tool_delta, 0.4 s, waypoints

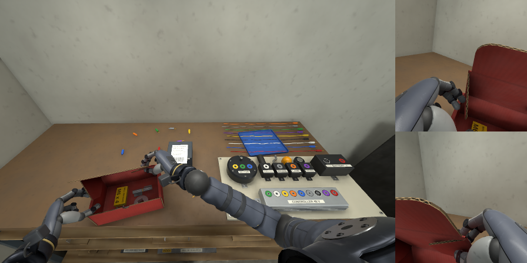R -191 455 340, -80 59 8, -23 -43 87, 1, tips 11 39 123, 24 54 122, 4 58 123, -10 43 56, -22 42 51. L -344 484 230, 41 60 69, 75 20 -63, 43, tips 15 -19 124, 23 -80 125, 6 -75 126, -10 -41 64, -22 -40 58. Base. Head -22 40. Camera 1428, 0 64 77, 100 0 0

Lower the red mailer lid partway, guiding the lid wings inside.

R492489506498500497499t504524490i498493497m501483491r500500500l501500500 L491505505500500500499t500500500i500503501m500500499r500500501l501501501 B500500500
